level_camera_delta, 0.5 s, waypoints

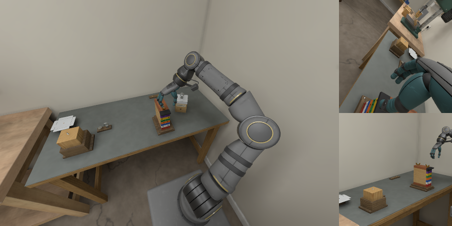R -7 350 426, 0 100 0, -99 0 -11, 44, tips 13 11 104, 20 67 105, 5 67 105. Base. Camera 630, 0 69 72, 100 0 0

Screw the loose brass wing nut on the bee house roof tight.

done
